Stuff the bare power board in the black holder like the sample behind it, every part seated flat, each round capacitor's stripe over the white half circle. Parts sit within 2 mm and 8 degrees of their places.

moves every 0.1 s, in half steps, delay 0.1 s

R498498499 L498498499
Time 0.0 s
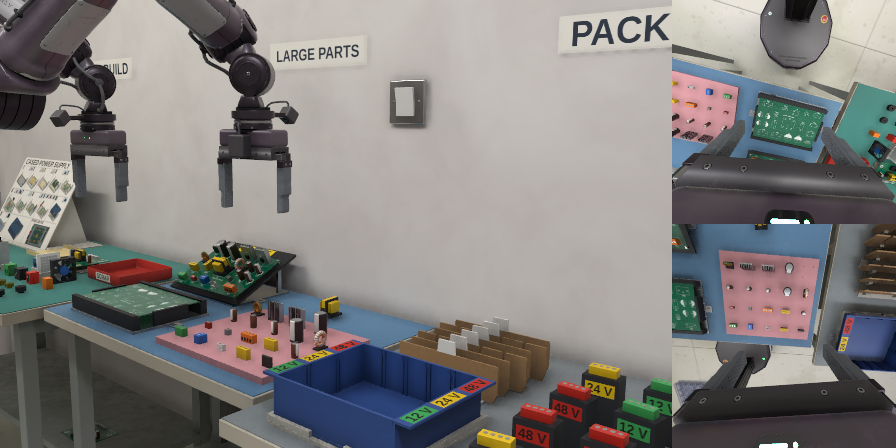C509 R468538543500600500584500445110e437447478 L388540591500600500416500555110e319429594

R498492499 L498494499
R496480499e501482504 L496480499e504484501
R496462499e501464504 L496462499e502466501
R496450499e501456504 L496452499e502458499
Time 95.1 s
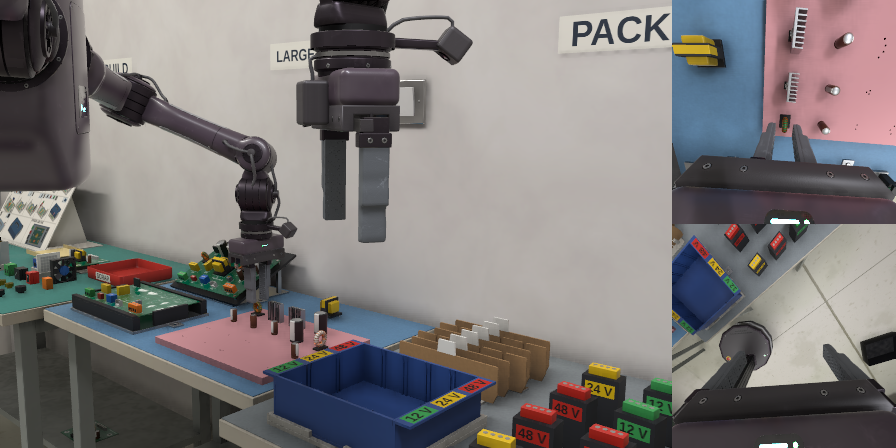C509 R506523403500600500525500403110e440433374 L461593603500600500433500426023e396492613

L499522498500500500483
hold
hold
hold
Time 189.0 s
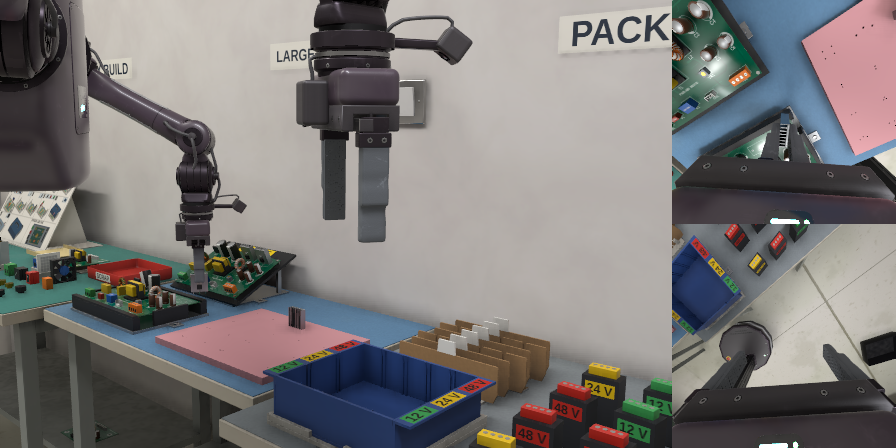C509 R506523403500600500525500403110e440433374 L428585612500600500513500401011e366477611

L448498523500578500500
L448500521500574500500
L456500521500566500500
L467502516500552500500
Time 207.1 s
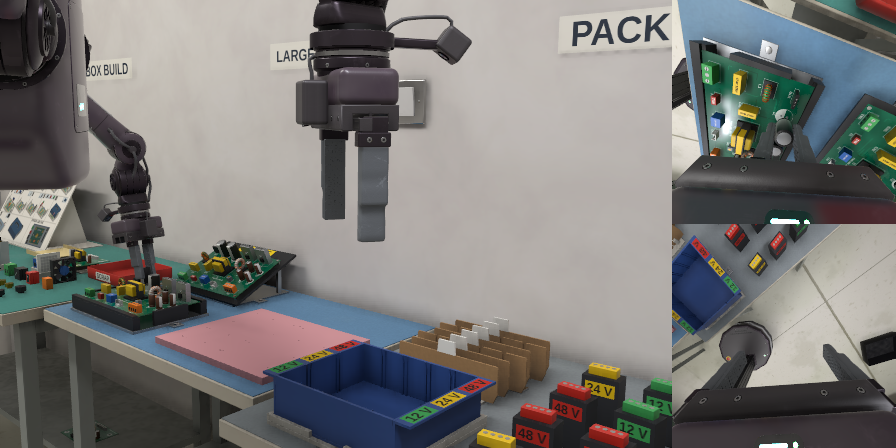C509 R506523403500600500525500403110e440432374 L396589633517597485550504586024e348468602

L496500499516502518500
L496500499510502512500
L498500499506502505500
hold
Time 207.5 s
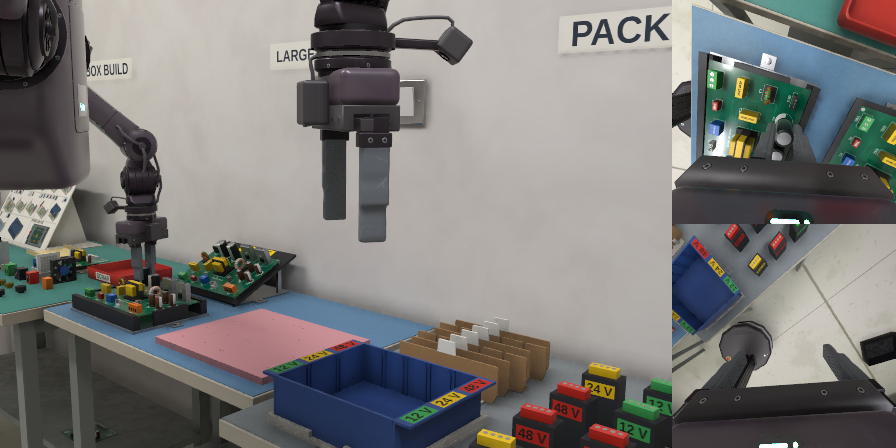C509 R507523403500600500525500403110e440432374 L395589633500600499552501585024e350468604

hold
hold
hold
L499504498
L499508498
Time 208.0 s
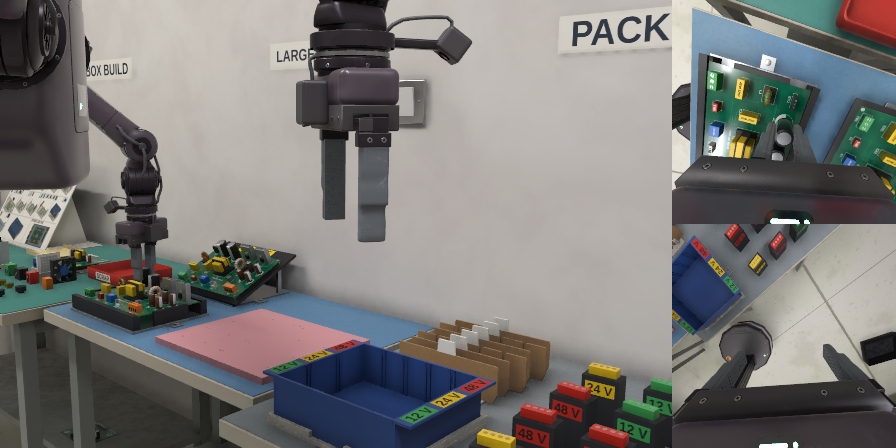C509 R506523403500600500525500403110e440432374 L395589633500600500552500585024e349468604

L496504499
L494500502
L494504502e502508501
L498508499e501510502
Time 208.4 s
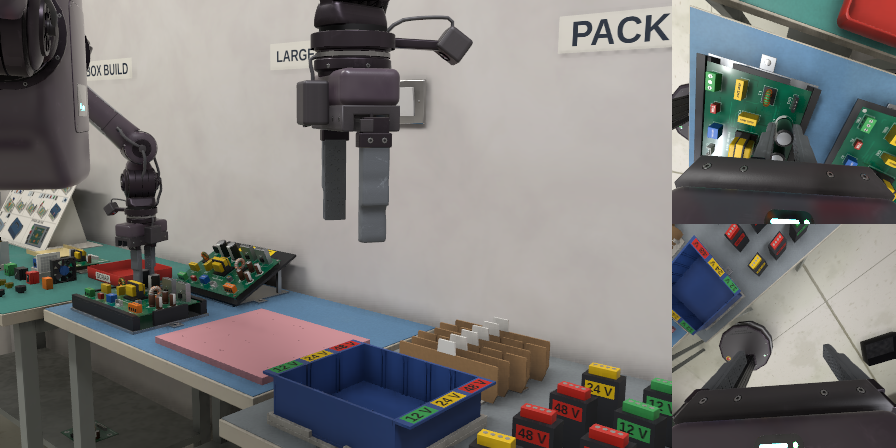C509 R506523403500600500525500403110e440432374 L395590633500600500552500585024e350468604

hold
hold
hold
hold
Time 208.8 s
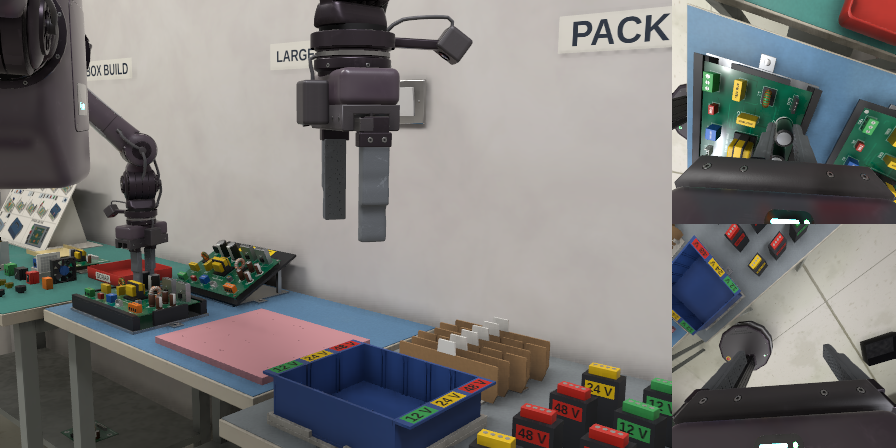C509 R506523403500600500525500403110e440432374 L395591633500600500552500585024e350469604

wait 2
L499502498
L499504498
L499506498
L499508498
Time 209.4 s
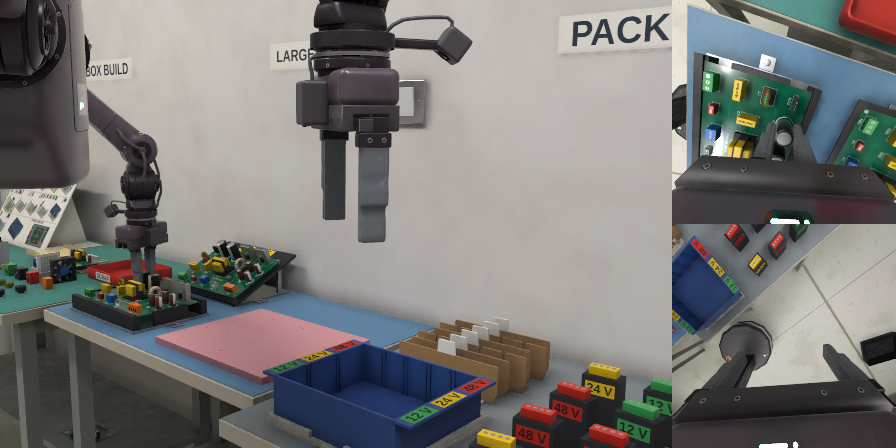C509 R506523403500600500525500403110e440432374 L395591633500600500552500585024e350469604

hold
hold
L498504499
L498500499499500498510
L498500499500500500508
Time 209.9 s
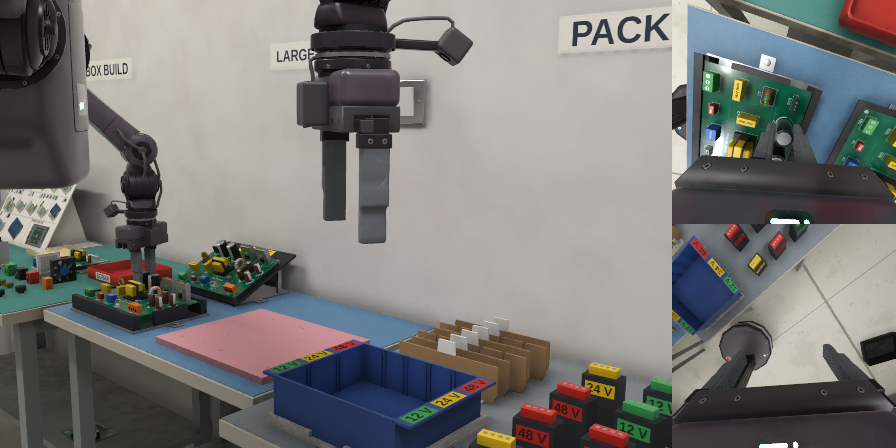C509 R507523403500600500525500403110e440432374 L395591633500600500552500585024e350469604

hold
hold
hold
hold
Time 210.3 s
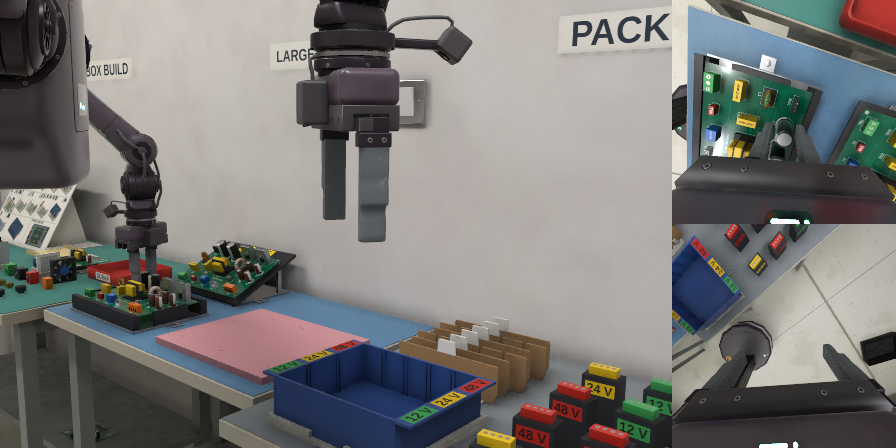C509 R506523403500600500525500403110e440432374 L394592633500600500552500585032e350469604

L501496498
L499482498
L500462500
L498434499
L499412496500500500540
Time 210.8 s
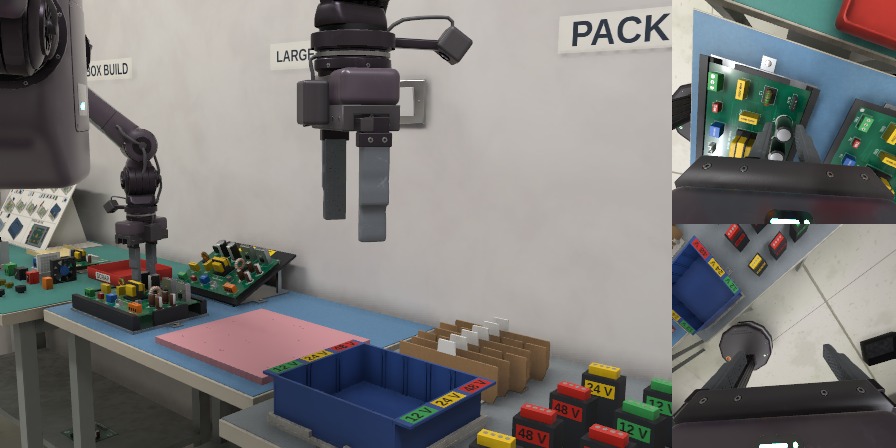C509 R507523403500600500525500403110e440432374 L395588633500600500552500585032e348468603

L500402485500500500540
L502400470498500501540e461484466
L506402448498500501540e460486462
L508410429500500500540e472462462
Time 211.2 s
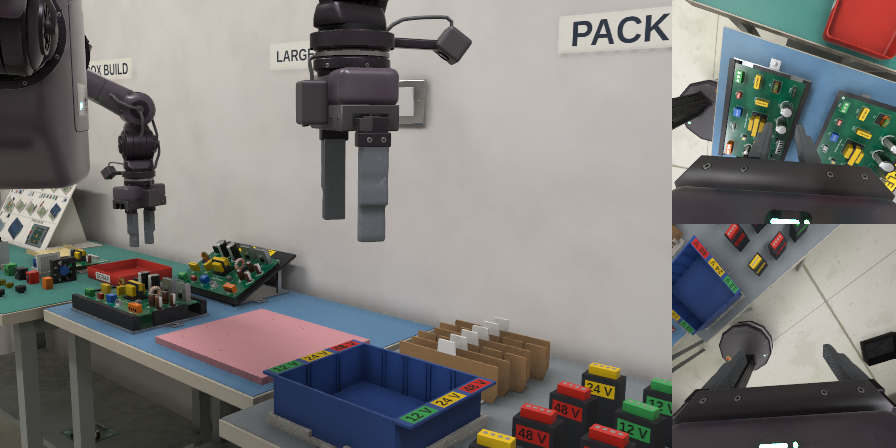C509 R506523403500600500525500403110e440432374 L395567630500600500552500585032e340463596

L508434427500500500536e489442468
L507460438e496456478
L505484461
L502498485
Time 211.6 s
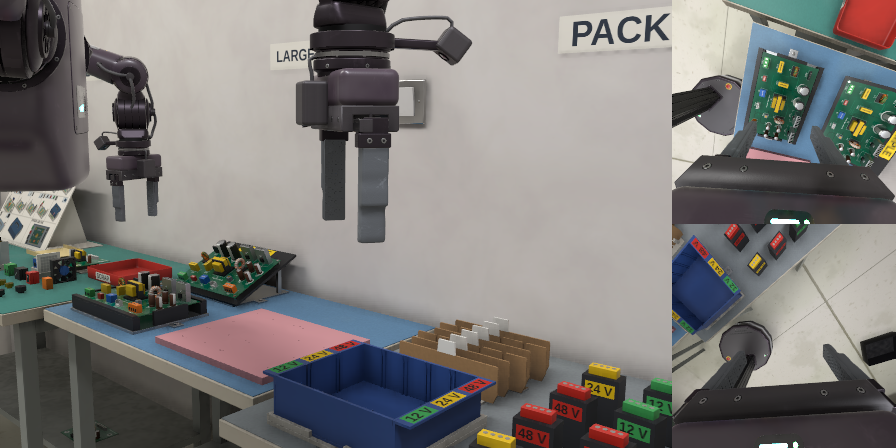C509 R506523403500600500525500403110e440433374 L397553617500600501552499585077e335454588

L499506496
L498506499
hold
L498500499
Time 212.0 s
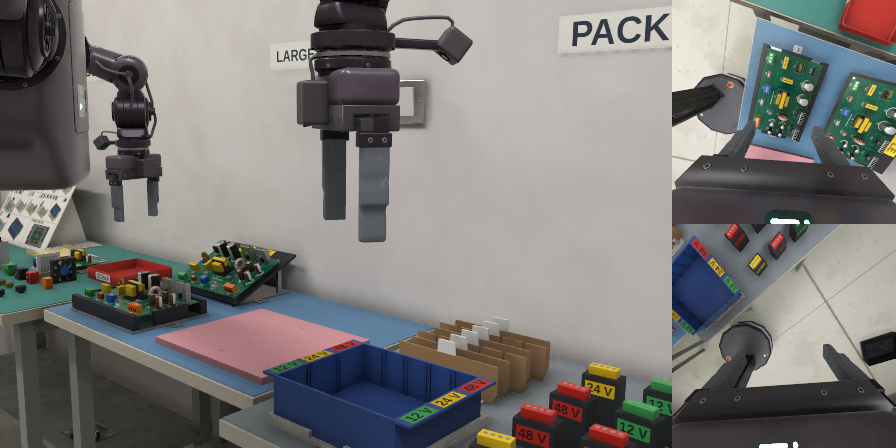C509 R506523403500600500525500403110e440433374 L398553614500600500552500585080e335454588

hold
hold
hold
hold
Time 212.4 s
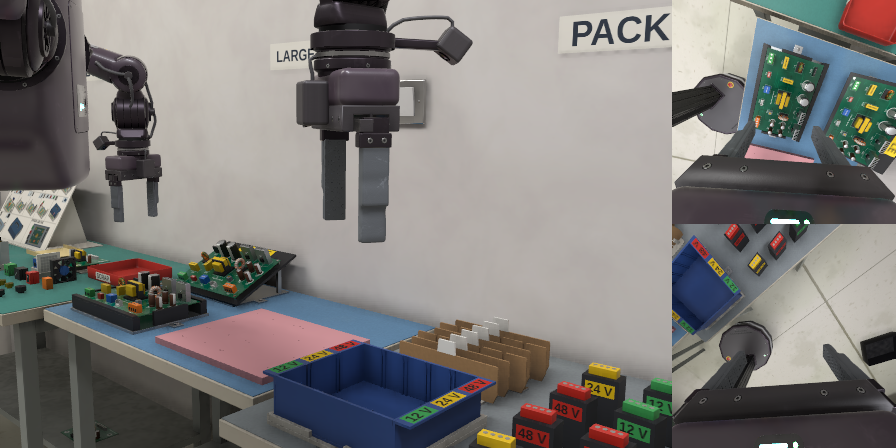C509 R506523403500600500525500403110e440433374 L398553614500600500552500585080e335454588

hold
hold
hold
hold
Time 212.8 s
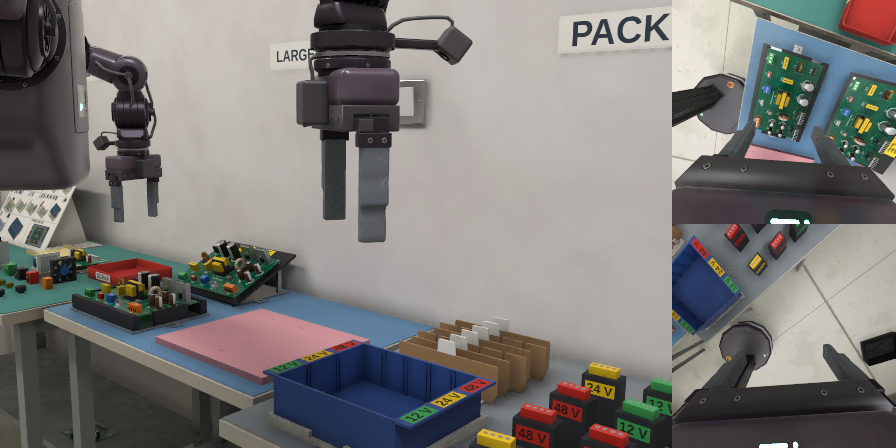C509 R506523403500600500525500403110e440433374 L398553614500600500552500585080e335454588

hold
hold
hold
hold
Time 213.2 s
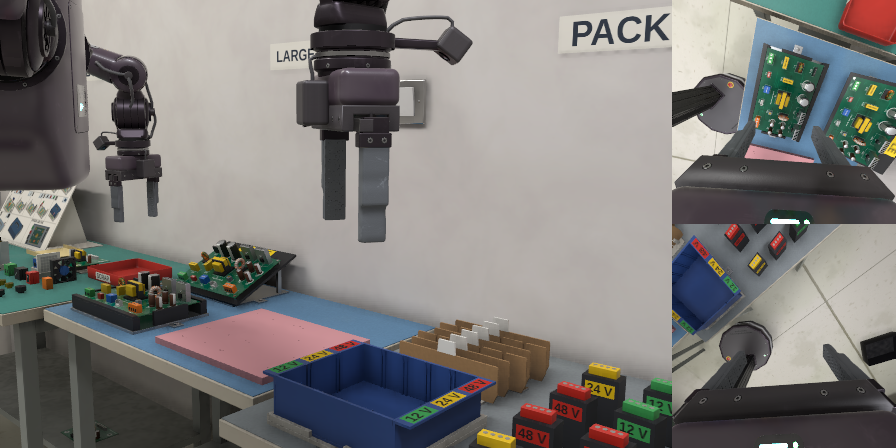C509 R506523403500600500525500403110e440433374 L398553614500600500552500585080e335454588

done
